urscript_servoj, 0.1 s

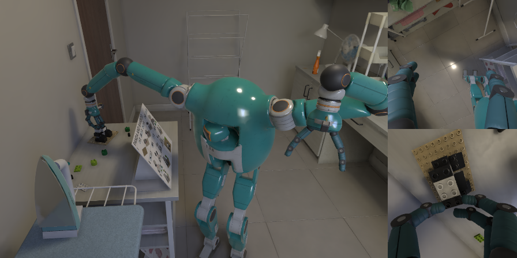R joints 36 117 -99 63 -6 53 13, 124 -795 844, 2 1 -100, 5 100 1, 19, tips 0 -20 130, 12 22 132, -12 9 127. L joints 85 114 -28 117 -62 102 -52, 359 379 1152, 22 0 -97, 0 -100 0, 126, tips 0 75 145, 12 -74 147, -12 -74 147. Torso joints 431. Base. Camera 1090 358 1618, -77 -40 -49, -45 89 -1
servoj([0.6225, 2.0361, -1.7274, 1.0911, -0.1123, 0.9327, 0.2303]) # right
rq_move(217) # right
set_thumb([0.000, -0.020, 0.130]) # right
set_index([0.012, 0.022, 0.132]) # right
set_middle([-0.012, 0.009, 0.127]) # right
servoj([1.4861, 1.9957, -0.4955, 2.0491, -1.0755, 1.7727, -0.9056]) # left
rq_move(0) # left
set_thumb([0.000, 0.075, 0.145]) # left
set_index([0.012, -0.074, 0.147]) # left
set_middle([-0.012, -0.074, 0.147]) # left
set_torso([0.431])
set_base([0.000, 0.000, 0.0000])

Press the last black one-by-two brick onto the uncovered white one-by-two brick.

servoj([0.6193, 2.0132, -1.7340, 1.0783, -0.1004, 0.9243, 0.2226]) # right
rq_move(248) # right
set_thumb([0.000, -0.011, 0.125]) # right
set_index([0.012, 0.006, 0.124]) # right
servoj([1.4877, 1.9895, -0.4913, 2.0498, -1.0772, 1.7784, -0.8992]) # left
set_base([0.000, 0.000, -0.0003])
